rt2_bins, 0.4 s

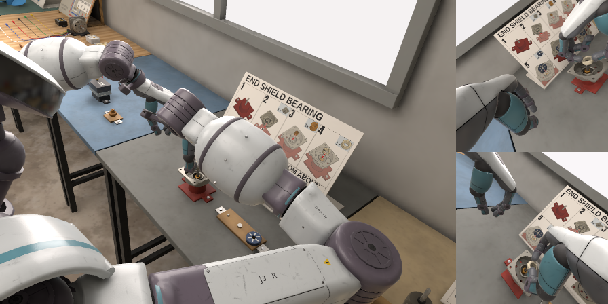R 641 70 889, 0 0 -100, 97 24 0, 8, tips 24 37 134, 26 76 136, 8 54 91. L 683 278 890, 0 1 -100, -90 43 0, 9, tips 22 -44 153, 30 -73 154, 6 -73 154. Base. Camera 83 -482 1488, 64 52 -57, 67 -73 9

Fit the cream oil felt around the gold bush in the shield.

0 129 128 124 128 128 128 243 128 128 128 128 128 128 128 128 128 128 128 128 128 128 128 236 128 128 128 128 128 128 128 128 128 128 128 128
